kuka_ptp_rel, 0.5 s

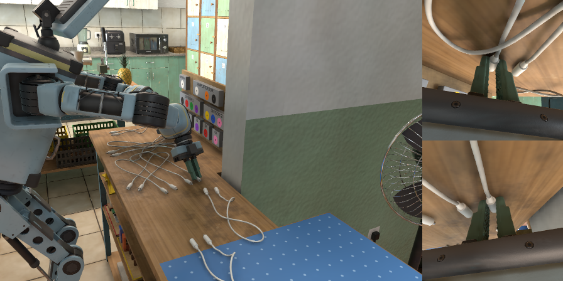R joints 112 38 -112 96 61 -93 140, 534 -323 16, 14 -55 -82, 97 24 0, 12. L joints 97 19 -90 84 41 -95 112, 602 152 17, 41 40 -82, -70 71 0, 11. Torso joints 423. Base. Camera 72 -1336 568, 43 84 -35, 89 -45 3

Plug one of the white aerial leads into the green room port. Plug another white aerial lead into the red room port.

R: PTP_REL {A1 5.08, A2 -0.37, A3 2.07, A4 5.14, A5 1.79, A6 -3.18, A7 -4.39}
R: GRIP(0.0)
L: PTP_REL {A1 4.30, A2 3.24, A3 0.69, A4 5.48, A5 3.36, A6 -2.15, A7 -1.92}
L: GRIP(0.0)
